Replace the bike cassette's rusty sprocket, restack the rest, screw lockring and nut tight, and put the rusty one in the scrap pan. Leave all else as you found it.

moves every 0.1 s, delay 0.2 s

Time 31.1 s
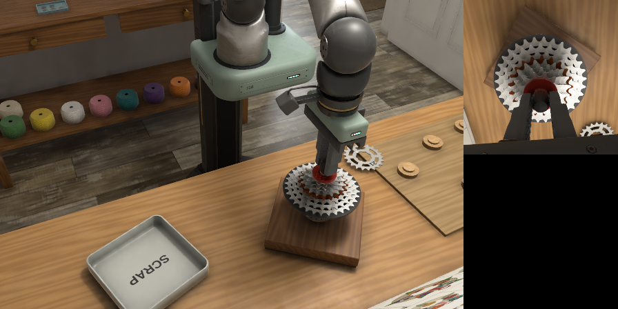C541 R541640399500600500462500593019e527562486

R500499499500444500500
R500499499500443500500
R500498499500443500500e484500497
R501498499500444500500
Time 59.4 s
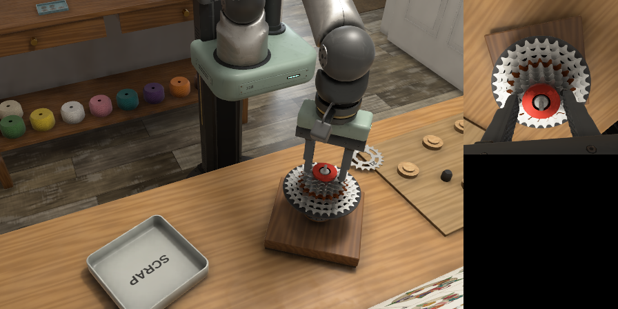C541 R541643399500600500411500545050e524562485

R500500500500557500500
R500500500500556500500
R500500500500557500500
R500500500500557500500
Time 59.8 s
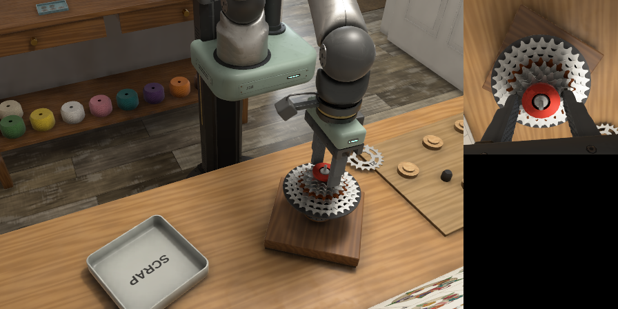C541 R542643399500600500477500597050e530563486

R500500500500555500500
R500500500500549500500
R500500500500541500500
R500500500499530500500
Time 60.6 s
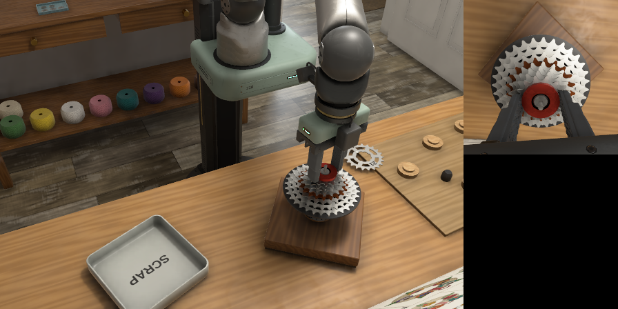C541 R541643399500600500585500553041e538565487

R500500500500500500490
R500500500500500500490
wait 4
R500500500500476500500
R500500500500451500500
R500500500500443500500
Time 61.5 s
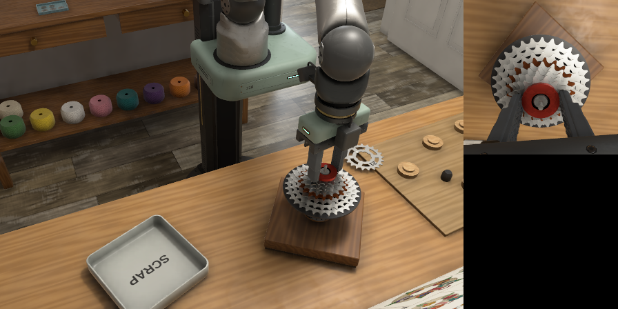C541 R541643399500600500585500552041e538565487

R500500500500443500500
R500500500500443500500
R500500500500444500500
R500500500500443500500
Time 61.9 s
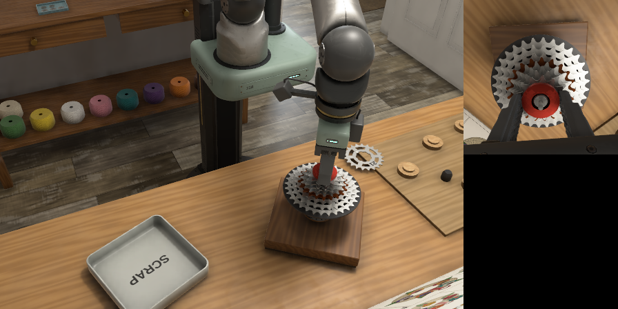C541 R541643399500600500511500599041e533563486

R500500500500443500500
R500500500500443500500
R500500500500443500500
R500500500500443500500
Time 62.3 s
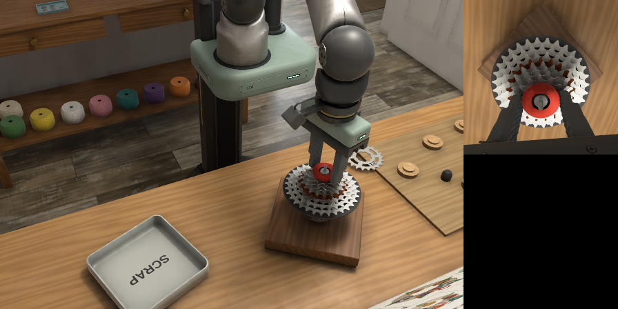C541 R541643399500600500431500573041e528562485

R500500500500443500500e484500496
R501500500500443500500
R501500499500443500500
R501500499500443500500
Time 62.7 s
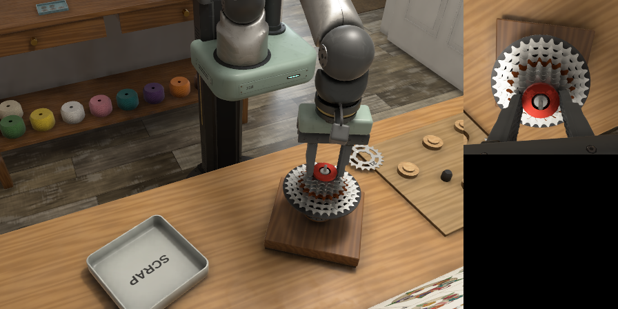C541 R541643399500600500400500494041e522562484

R501500499500443500500
R501500500500443500500
R501500500500443500500
R501500500500443500500
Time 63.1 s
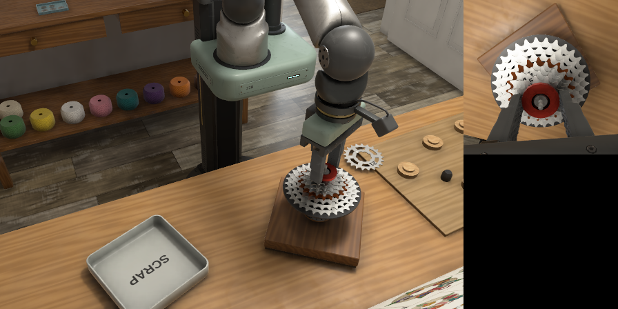C541 R541643399500600500440500420041e516562483

R501500500500443500500
R501500500500443499500
R501500500500443499500
R501500500500443500500
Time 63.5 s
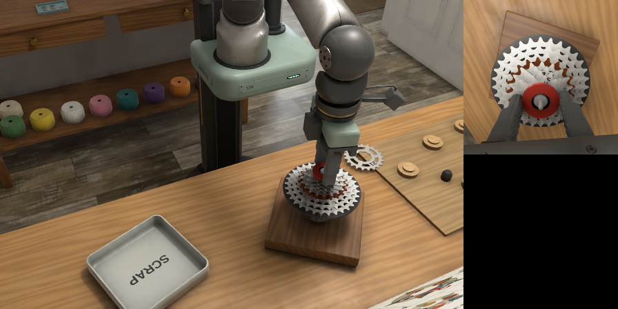C541 R541643399500600500523500403041e511563481

R501500500500445500500
R501500500500451500500
R501500500500459500500
R501500500500470500500
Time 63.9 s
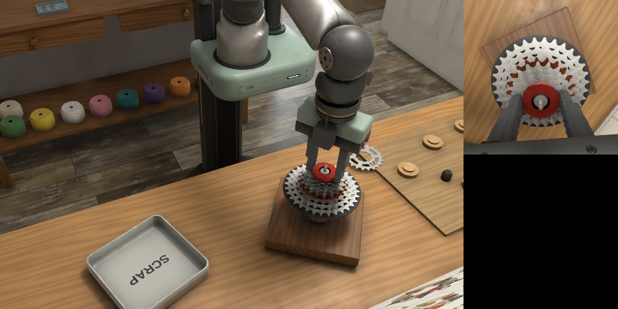C541 R541643399500600500588500453041e506565480

R501500500500481500510
R501500500500490500509
hold
R499500500
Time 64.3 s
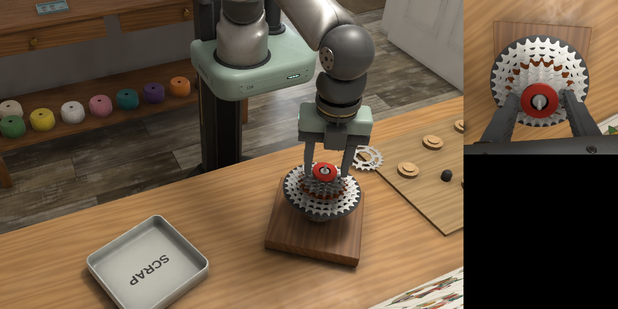C541 R542643399500600500600500491051e503566479

hold
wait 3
R500500500500524500500
R500500500500549500500
R501499500500557500500
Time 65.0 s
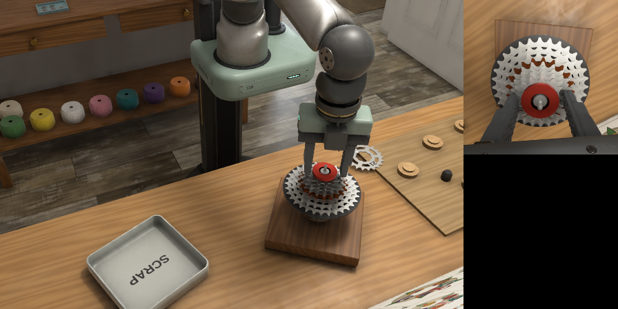C541 R542643399500600500600500492050e503566479

R500500500500557500500
R500500500500557500500
R500500500500557500500
R500500500500556500500e508498502
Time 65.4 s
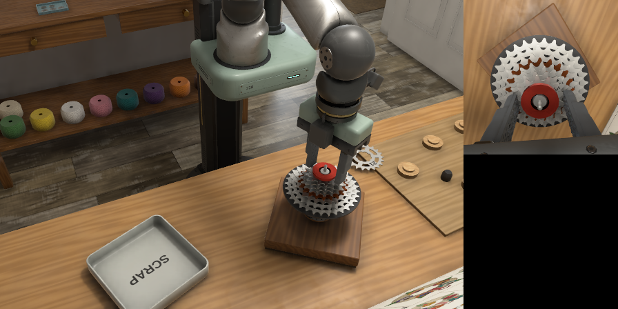C541 R542643399500600500572500430050e508564480

R500500500500557500500
R500500500500557500500
R501500500500557500500
R500500500500557500500
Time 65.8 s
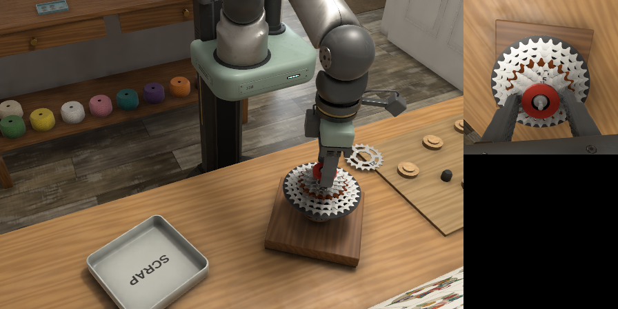C541 R541643399500600500482500402050e512563482

R499500500500557500500
R500500500500556500500
R500500500500556500500
R500500500500557500500
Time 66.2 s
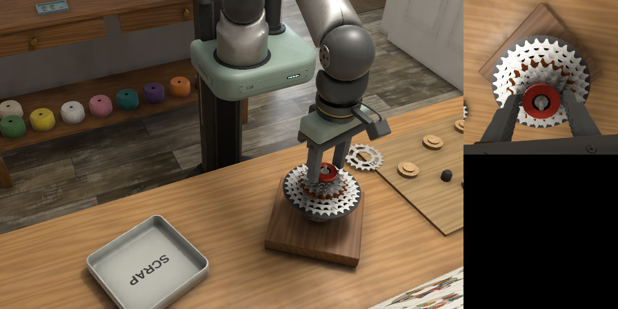C541 R542643399500600500419500442050e518562483

R500500500500557500500
R500500500500557500500
R500500500500557500500
R500500500500557500500
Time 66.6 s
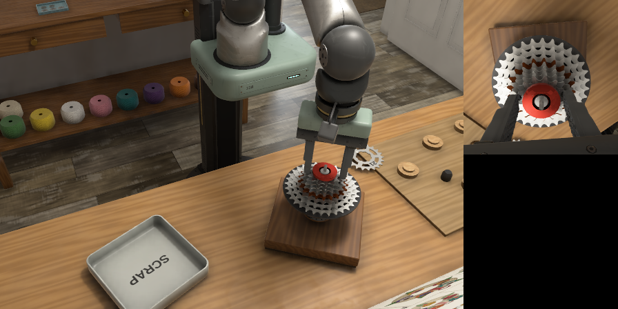C541 R542643399500600500406500535050e524562485

R500500500500557500500
R500500500500556500500
R500500500500556500500
R500500500500557500500
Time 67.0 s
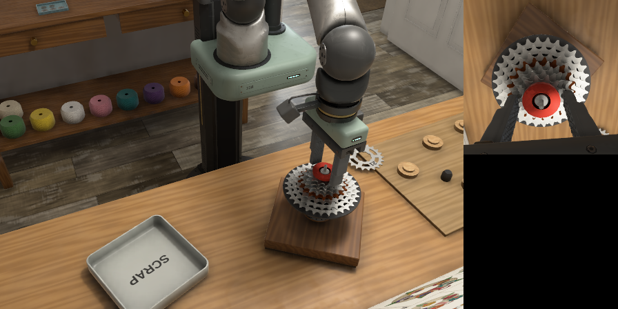C541 R542643399500600500467500594050e529562486

R500500500500556500500
R500501500500549500500
R500501500500541500500
R500500500500530500500
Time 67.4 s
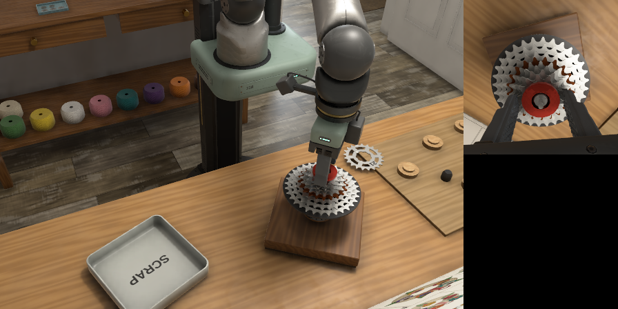C541 R542643399500600500550500587050e535564486

R500499500500519501460
R500500500500509501460
R500500500500502500490
R500500500500500500490
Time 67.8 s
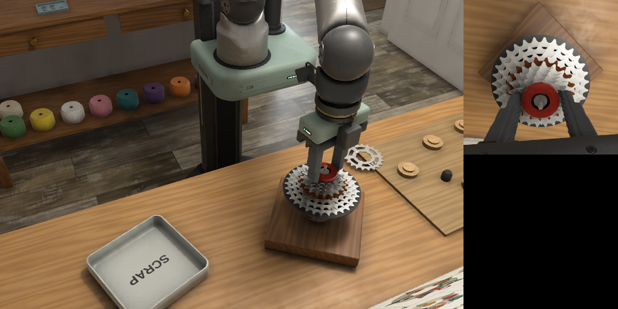C541 R541643399500600500584500554041e538565487

R500500500500500500490
hold
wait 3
R500500500500476500500
R500500500500452500500
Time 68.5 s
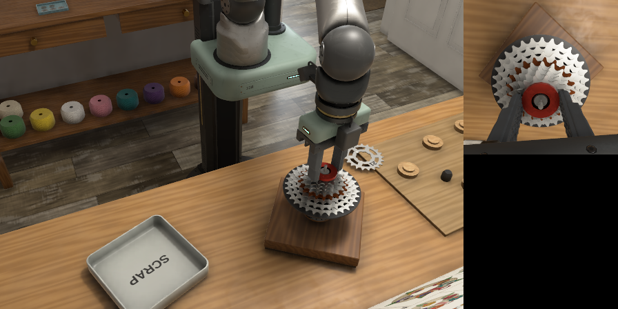C541 R541643399500600500585500552041e538565487

R500500500500445500500
R500500500500445500500
R500500500500444499500
R500499500500444499500
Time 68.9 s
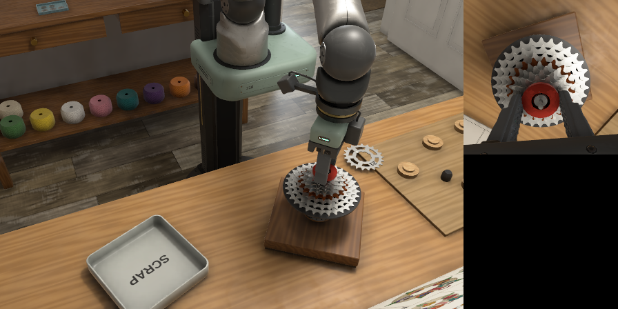C541 R541643399500600500534500594041e535564486

R500499500500444500500
R500499500500444500500
R500499500500444500500
R500499500500444500500
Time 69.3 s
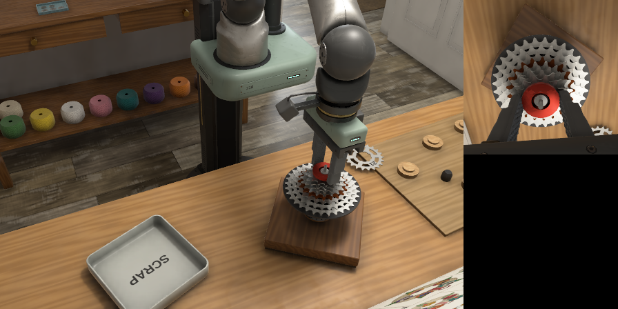C541 R541643399500600500451500587041e529562486

R500499499500444500500
R500499499500444500500
R500499499500444500500
R501498499500444500500
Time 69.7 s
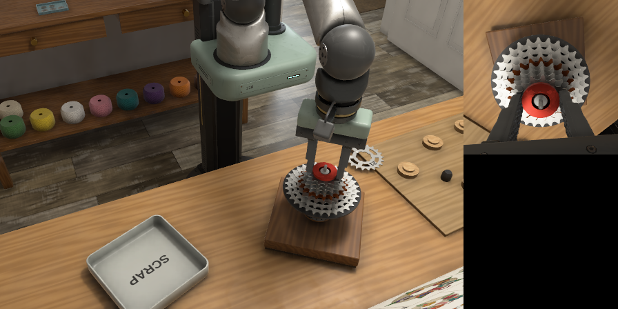C541 R541643399500600500402500520041e524562485

R501498499500444500500
R501498499500444500500
R501498499500444500500e485502496
R501498500500446500500
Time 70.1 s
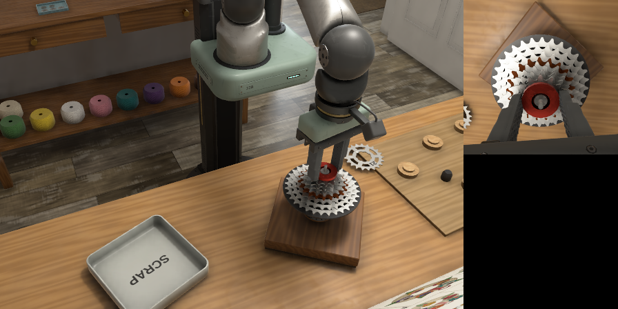C541 R541643399500600500421500439041e519562484

R501500500500452499500
R500500500500459500500
R499500500500470500500
R500500500500481500500
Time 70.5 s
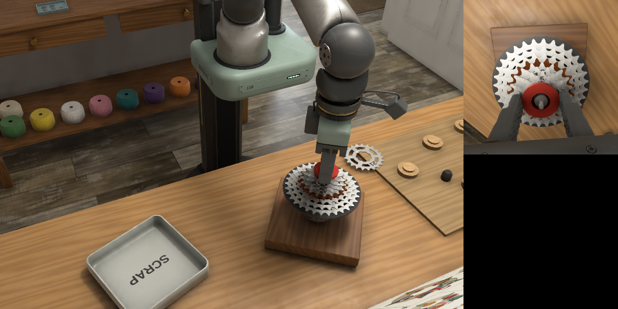C541 R542642399500600500486500401041e513563482

R500500500500491500500
hold
R500500500
hold
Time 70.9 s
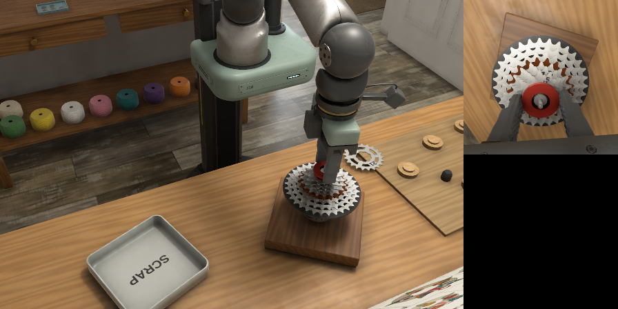C541 R541642399500600500511500401041e511563481

R500499500
R500494500
R500487500500501500500
R502479501500504500500
R504476501500508500500
R513484504500510500500
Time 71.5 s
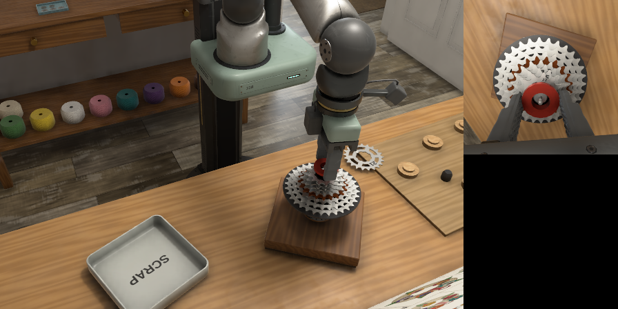C541 R541639399500600500510500401041e511562482

R523497507501510500500
R533510509500510500500
R540519511500510500500
R545524513500510500500
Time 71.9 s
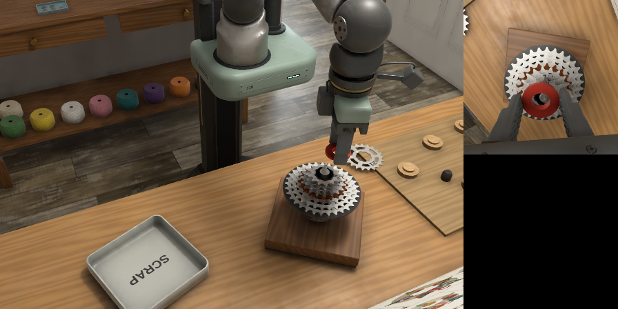C541 R547633400500600500496500400041e514561484

R545525512500510500500
R544524512500510500500
R544524513500510500500
R545524513500510500500
